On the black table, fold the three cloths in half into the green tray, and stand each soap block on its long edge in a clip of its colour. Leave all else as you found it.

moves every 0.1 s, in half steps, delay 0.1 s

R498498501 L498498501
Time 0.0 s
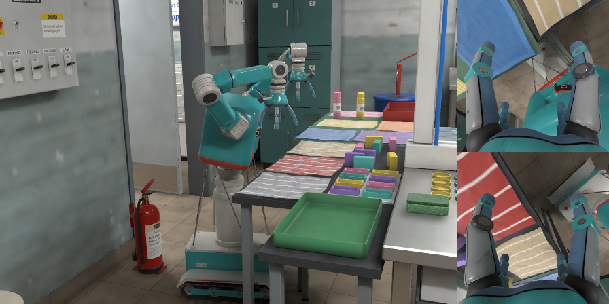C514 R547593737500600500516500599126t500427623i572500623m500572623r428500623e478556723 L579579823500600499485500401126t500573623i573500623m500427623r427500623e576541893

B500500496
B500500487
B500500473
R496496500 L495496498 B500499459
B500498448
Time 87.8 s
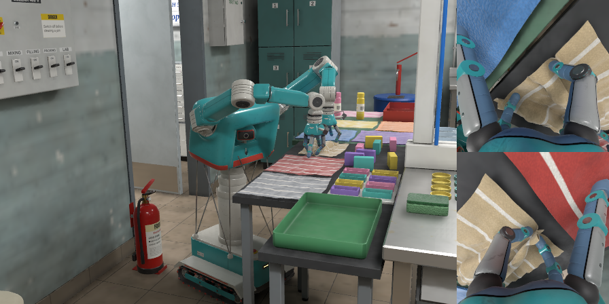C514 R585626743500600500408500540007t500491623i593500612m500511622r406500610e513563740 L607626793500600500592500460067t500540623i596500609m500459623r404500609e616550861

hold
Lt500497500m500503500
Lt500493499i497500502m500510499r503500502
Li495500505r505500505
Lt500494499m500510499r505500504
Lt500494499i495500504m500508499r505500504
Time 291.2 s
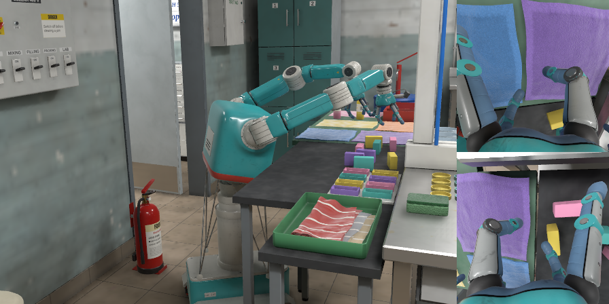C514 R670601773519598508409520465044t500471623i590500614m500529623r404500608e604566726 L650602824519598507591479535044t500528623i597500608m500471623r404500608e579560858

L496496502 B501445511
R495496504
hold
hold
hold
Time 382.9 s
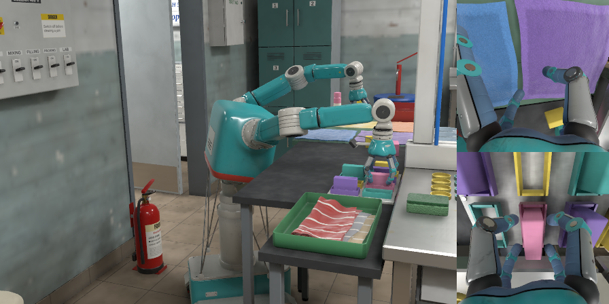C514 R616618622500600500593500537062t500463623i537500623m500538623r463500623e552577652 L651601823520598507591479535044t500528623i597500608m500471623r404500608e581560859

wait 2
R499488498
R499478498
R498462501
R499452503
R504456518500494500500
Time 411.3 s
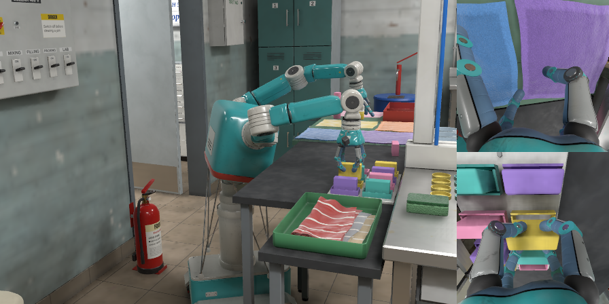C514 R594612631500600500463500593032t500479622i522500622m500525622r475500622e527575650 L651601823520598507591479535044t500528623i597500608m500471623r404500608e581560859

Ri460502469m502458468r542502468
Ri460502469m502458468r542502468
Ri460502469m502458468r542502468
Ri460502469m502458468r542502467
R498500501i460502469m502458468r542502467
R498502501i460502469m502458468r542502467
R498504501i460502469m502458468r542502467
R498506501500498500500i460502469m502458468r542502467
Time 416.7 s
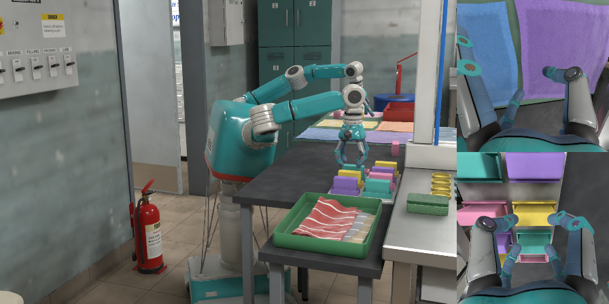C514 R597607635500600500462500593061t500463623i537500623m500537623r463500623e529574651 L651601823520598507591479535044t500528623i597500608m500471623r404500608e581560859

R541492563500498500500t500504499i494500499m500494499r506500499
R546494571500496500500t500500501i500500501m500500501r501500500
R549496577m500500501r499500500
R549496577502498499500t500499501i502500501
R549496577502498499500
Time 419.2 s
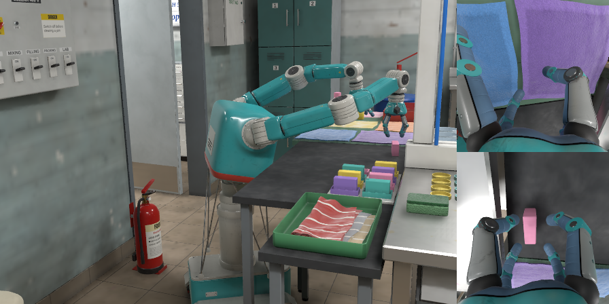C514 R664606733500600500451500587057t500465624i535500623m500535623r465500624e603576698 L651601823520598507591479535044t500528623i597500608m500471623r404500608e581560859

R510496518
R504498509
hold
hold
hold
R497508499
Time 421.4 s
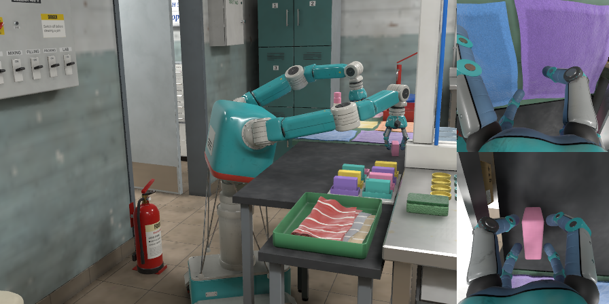C514 R666620737500600500452500588055t500466624i534500623m500534623r466500624e606582700 L651601823520598507591479535044t500528623i597500608m500471623r404500608e581560859

Rt500506500i495500500m500494500r506500500
Rt500506500i495500500m500494500r506500500
Rt500506500i495500500m500494500r506500500
Rt500502500i495500500m500497500r507500500
Rt500503499i498500499m500497499r503500499
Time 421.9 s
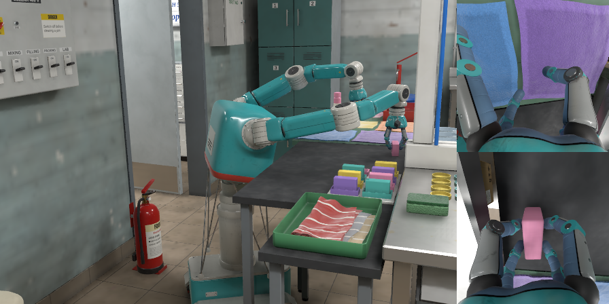C514 R666620737500600500452500588039t500474624i527500624m500527624r474500624e606582700 L651601823520598507591479535044t500528623i597500608m500471623r404500608e581560859

Rt500515493i480500491m500479490r520500490
Rt500527484i465500478m500463477r536500476
Rt500533477i457500466m500456465r543500464
R497496499t500532479i458500468m500457467r542500467
Rt500531480
Rt500530480
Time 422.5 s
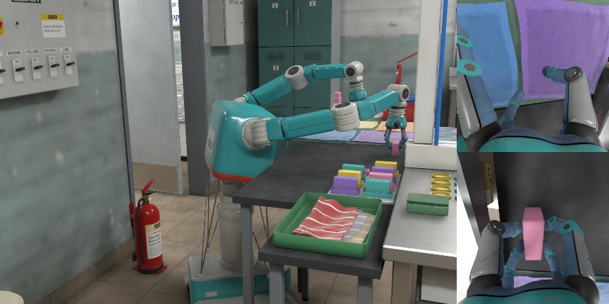C514 R666620737500600500452500588033t500478622i524500622m500524623r477500623e606582699 L651601823520598507591479535044t500528623i597500608m500471623r404500608e581560859

hold
R498494501
R498486501
R498476501
R497462499
R497448499
R497440499
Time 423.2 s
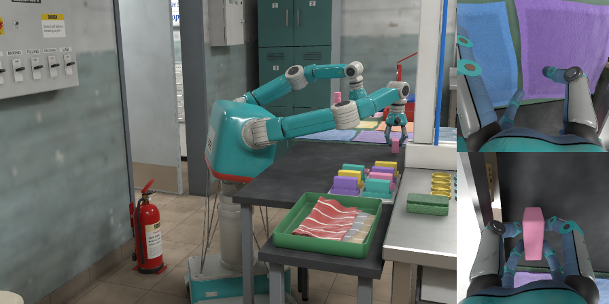C514 R666616737500600500452500587033t500478622i524500622m500524623r477500623e605580700 L651601823520598507591479535044t500528623i597500608m500471623r404500608e581560859

R496442495500498500500
R485454480500490500500
R471468464500480500500e478478459
R460480450500472500500e469476439
R454486444500468500500
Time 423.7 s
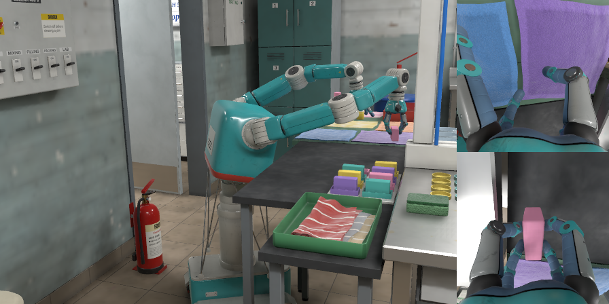C514 R663604733500600500445500584033t500478622i524500622m500524623r477500623e603574699 L651601823520598507591479535044t500528623i597500608m500471623r404500608e581560859

R453492442500468500500
R455494441500468500500
R453496442500466500500
R451496443500466500500
R452496440498466501500
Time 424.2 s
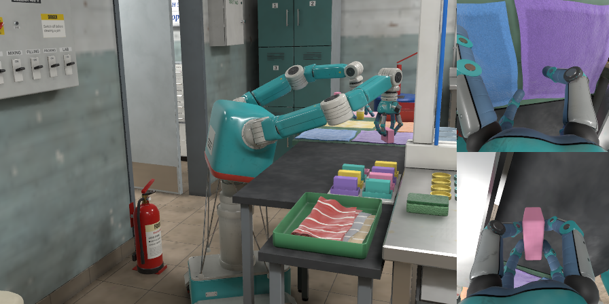C514 R651602718500600500422500563033t500478622i524500622m500524623r477500623e593573681 L651601823520598507591479535044t500528623i597500608m500471623r404500608e581560859

R454496439498468501500
R453496442501468502500
R453496442501466502500
R453496442500466500500
R453496442500468500500t500530481i458501467m500457466r542501467
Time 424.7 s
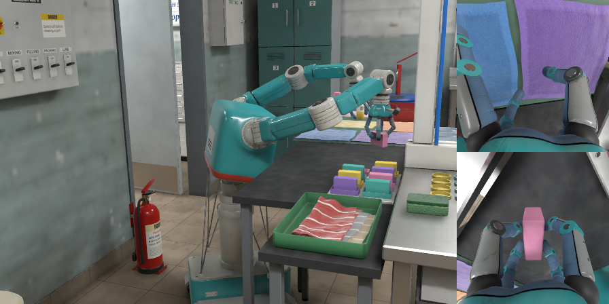C514 R638602702500600500407500536033t500478622i524500622m500524623r477500623e580574667 L651601823520598507591479535044t500528623i597500608m500471623r404500608e581560859

R453496442500468500500
R455496441500466500500
R455498441500466500500
R453498442500468500500i458501467r542501466
R453496442500468500500i458501467r542501466
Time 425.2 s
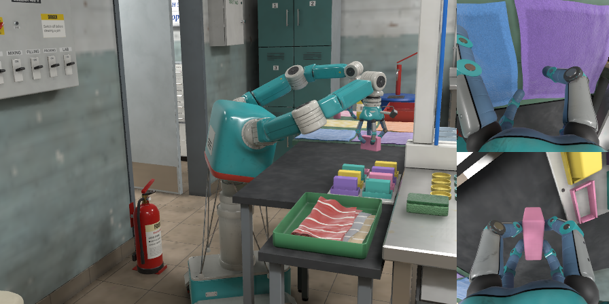C514 R626603686500600500400500505033t500478622i524500622m500524623r477500623e564574657 L651601823520598507591479535044t500528623i597500608m500471623r404500608e581560859

R453496442500466500500i458501467r542501466
R455498441500466500500i458501467r542501466
R455500443500468500500i458501467r542501466
R459502450498472501500i458501467r542501466
R468506462498478501500i458501467r542501466
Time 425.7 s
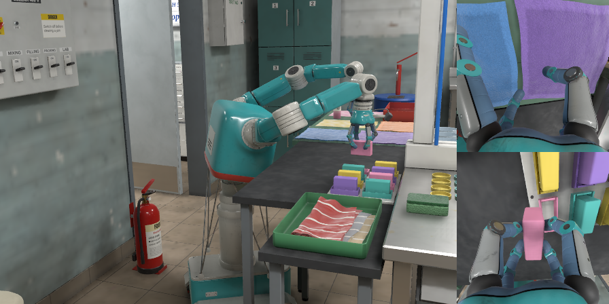C514 R613603670500600500403500475033t500478622i524500622m500524623r477500623e548574652 L651601823520598507591479535044t500528623i597500608m500471623r404500608e581560859

R481516476500486500500i458501467r542501466
R490528487i458502467r542502466
R494530496500498500500i458502467m501458466r542502466
R498526501i458502467m501458466r542502466
R498516501i458502467m501457466r542502466
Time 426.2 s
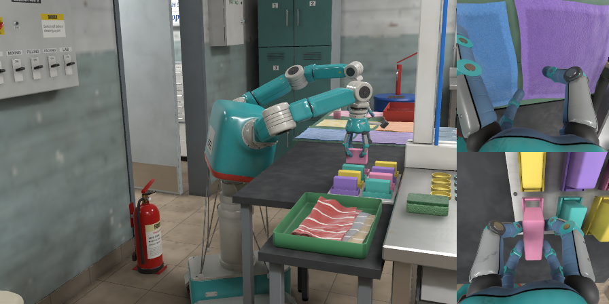C514 R609609664500600500407500464033t500478622i524500622m500524623r477500623e540574651 L651601823520598507591479535044t500528623i597500608m500471623r404500608e581560859

R498508501i458502467m501457466r542502466
R497502499i458502467m501457466r542502466
Rt500529482i458502467m501458466r542502467
Ri458502467m501457466r542502467
Ri458502467m501457466r542502467
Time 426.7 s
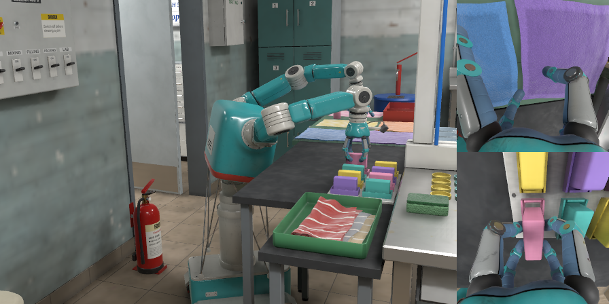C514 R609612664500600500407500464033t500478622i524500622m500524623r477500623e539574651 L651601823520598507591479535044t500528623i597500608m500471623r404500608e581560859

Ri458502467m501457466r542502467
R498498501i458502467m501457466r542502467
R499502503i458502467m501457466r542502467
R498504501i458502467m501457466r542502467
R496506502i458502467m501457466r542502467
R496506502i458502467m501457466r542502467
R498508501i458502467m501457466r542502467
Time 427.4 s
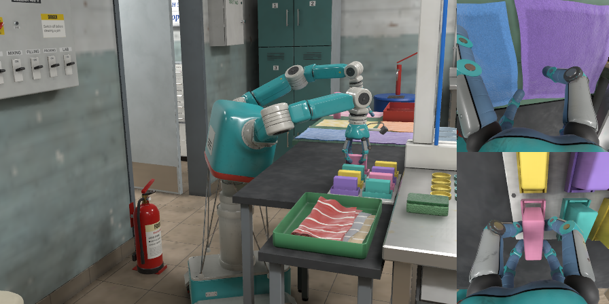C514 R608614665500600500407500464033t500478622i524500622m500524623r477500623e539574651 L651601823520598507591479535044t500528623i597500608m500471623r404500608e581560859

R498508501i458502467m501457466r542502467
R498508501i458502467m501457466r542502467
R497510499i458502467m501457466r542502467
R496514502i458502467m501457466r542502467
R496514502i458502467m501457466r542502467
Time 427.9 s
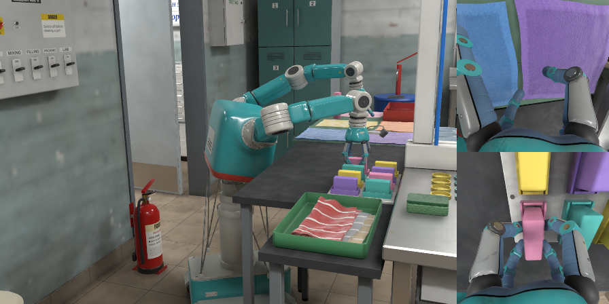C514 R609616664500600500407500464033t500478622i524500622m500524623r477500623e538574651 L651601823520598507591479535044t500528623i597500608m500471623r404500608e581560859

R496512502i458502467m501457466r542502467
R496512502i458502467m501457466r542502467
R496512502501498502500i458502467m501457466r542502467
R496514502i458502467m501457466r542502467
R496516502i458502467m501457466r542502467
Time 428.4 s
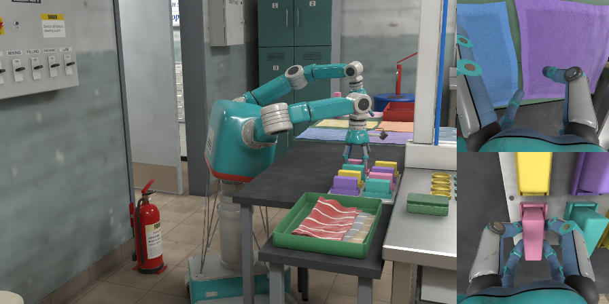C514 R609618664500600500407500463033t500478622i524500622m500524622r477500622e538574651 L651601823520598507591479535044t500528623i597500608m500471623r404500608e581560859

Ri458502467m501457466r542502467
Rt500531479i459500468m500458467
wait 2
R496514502
R496512502
R496508502
R496504502
R496502502
R496498502502500499500
R496496502
hold
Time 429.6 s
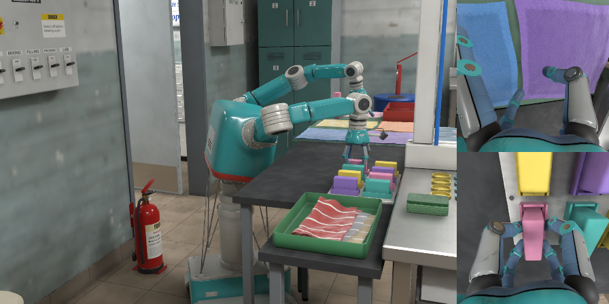C514 R609618664500600500407500463033t500478622i524500622m500524623r477500623e538574651 L651601823520598507591479535044t500528623i597500608m500471623r404500608e581560859

R496496502
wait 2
Rt500517492i475500488m500475487r525500487
Rt500501500i499500500m500499500r501500500
Rt500499500i501500500m500501500r499500500
Rt500498500i502500500m500503500r497500500
Rt500497500i503500500m500503500r497500500
Rt500492500i507500500m500508500r491500500
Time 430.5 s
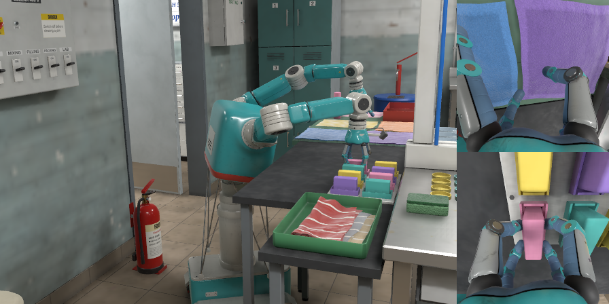C514 R609618664500600500407500463039t500475623i527500623m500527623r475500623e538574651 L651601823520598507591479535044t500528623i597500608m500471623r404500608e581560859

Rt500487500i512500500m500511500r487500500
Rt500490500i511500500r490500500
Rt500495500i505500500m500505500
Rm500501500
Ri499500500
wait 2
R497490499
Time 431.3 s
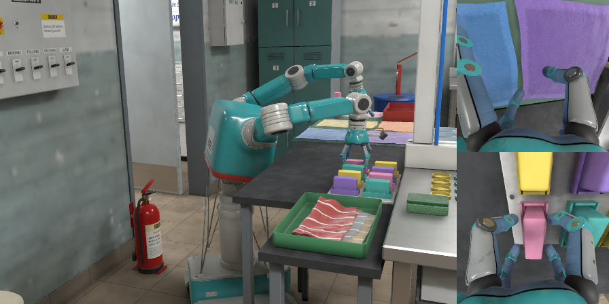C514 R608618665500600500407500463061t500463623i537500623m500537623r463500623e538574651 L651601823520598507591479535044t500528623i597500608m500471623r404500608e581560859

R497480499
R500466500
R500454500
R497448503
R494448511t500498500i502500500m500502500r498500500
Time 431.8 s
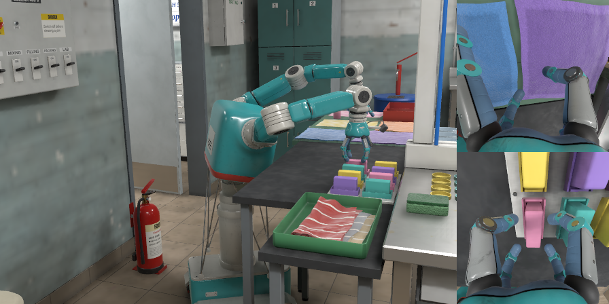C514 R608610665500600500407500463061t500463623i537500623m500537623r463500623e539574651 L651601823520598507591479535044t500528623i597500608m500471623r404500608e581560859

R487452525
R481458541t500496500i504500500m500504500r496500500
R475462552r497500500
R473464558t500496500i504500500m500504500r496500500
R474466560i503500500m500503500r497500500
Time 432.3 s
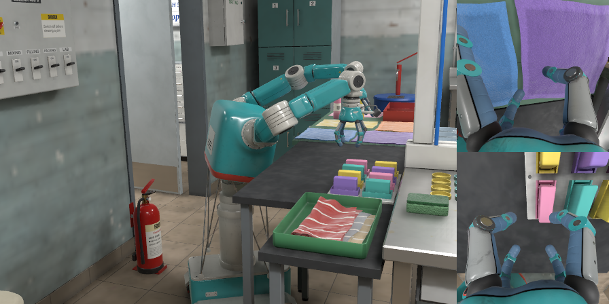C514 R604599675500600500407500463067t500459623i540500623m500540623r460500623e541573651 L651601823520598507591479535044t500528623i597500608m500471623r404500608e581560859

R474468555t500496500i504500500m500504500r496500500
R478476545
R484482533
R486484528
R487484525t500498500i502500500m500502500r498500500
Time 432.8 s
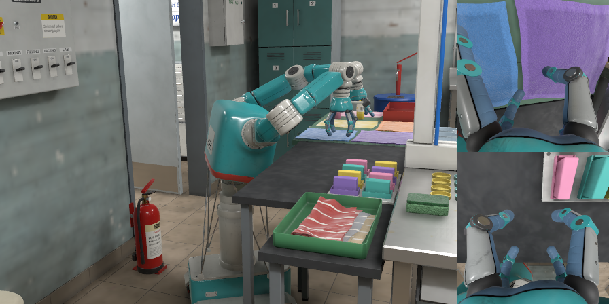C514 R599593687500600500407500463075t500455623i544500623m500544623r456500623e545573652 L651601823520598507591479535044t500528623i597500608m500471623r404500608e581560859

R488486523e507492506
R489488520e503488507
R491488519e503490507
R491488515500500500500i501500500m500501500r499500500e502492505
R492492512e502496504
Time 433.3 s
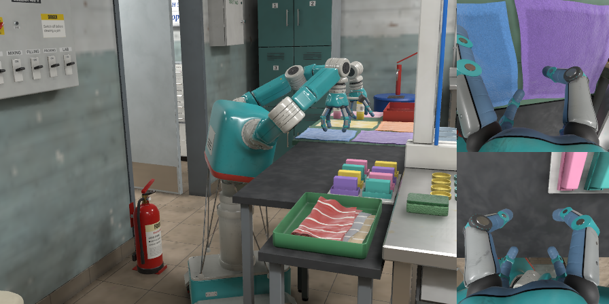C514 R597590693500600500407500463078t500454623i546500623m500546623r454500623e547571653 L651602823520598507591479535044t500528623i597500608m500471623r404500608e581560859

Re501496502
hold
hold
hold
hold
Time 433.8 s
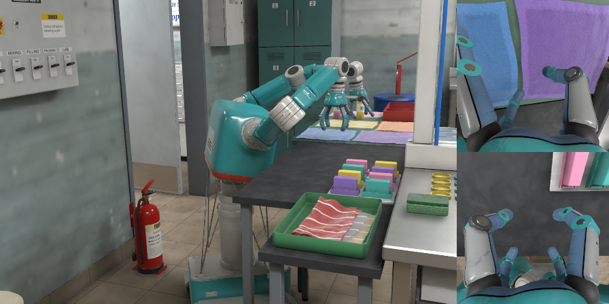C514 R596589694500600500407500463079t500454623i546500623m500546623r454500623e547570653 L651601823520598507591479535044t500528623i597500608m500471623r404500608e581560859

hold
hold
hold
hold
hold
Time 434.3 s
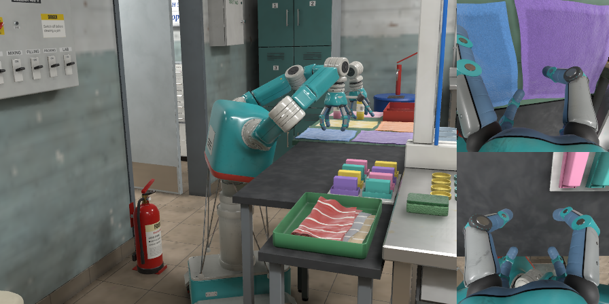C514 R596589694500600500407500463079t500454623i546500623m500546623r454500623e547570653 L651601823520598507591479535044t500528623i597500608m500471623r404500608e581560859

done
